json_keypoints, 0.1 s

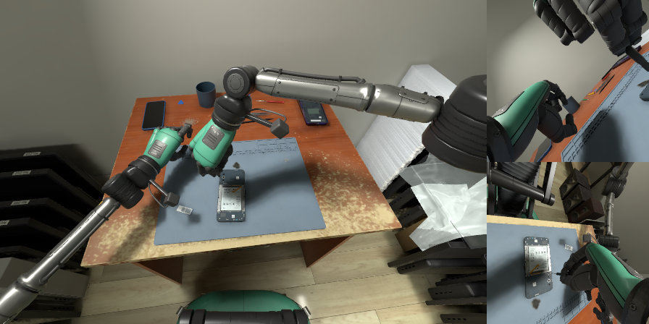R 436 63 851, 25 3 -97, -75 64 -17, 0, tips 16 36 125, 21 47 122, 4 52 123, -9 33 67, -19 34 62. L 555 162 822, 74 -24 -63, -53 37 -76, 11, tips 17 -29 106, 18 -65 108, 7 -44 74, -10 -40 66, -21 -39 60. Base. Head 0 44. Camera 148 0 1257, 60 0 -80, 0 -100 0
{"right": {"points": [406.0, 59.4, 966.9, 443.4, 56.5, 852.5, 428.5, 69.4, 849.0], "thumb": [15.5, 36.1, 124.9], "index": [21.0, 47.3, 122.1], "middle": [4.2, 51.6, 123.0], "ring": [-8.7, 32.9, 67.0], "little": [-19.5, 33.8, 62.3]}, "left": {"points": [466.5, 191.2, 897.7, 546.6, 168.0, 810.1, 563.0, 156.7, 833.4], "thumb": [17.4, -28.6, 106.3], "index": [17.8, -64.8, 107.8], "middle": [6.5, -43.6, 74.0], "ring": [-9.6, -40.0, 65.9], "little": [-20.9, -39.2, 59.7]}, "base": [0.0, 0.0, 0.000], "head": [0.003, 0.766]}

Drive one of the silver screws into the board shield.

{"right": {"points": [406.1, 62.7, 967.0, 443.1, 56.3, 852.6, 429.7, 70.8, 849.2], "thumb": [14.8, 41.0, 123.5], "index": [20.8, 45.9, 120.9], "middle": [4.4, 50.0, 122.5], "ring": [-8.8, 32.0, 67.8], "little": [-19.0, 33.4, 62.5]}, "left": {"points": [466.7, 191.2, 898.0, 546.7, 168.1, 810.2, 563.3, 156.6, 833.9], "thumb": [17.3, -28.0, 106.5], "index": [18.0, -64.7, 107.8], "middle": [6.5, -43.7, 74.2], "ring": [-9.6, -40.0, 65.8], "little": [-20.6, -39.3, 59.8]}, "base": [0.0, 0.1, 0.000], "head": [0.004, 0.766]}
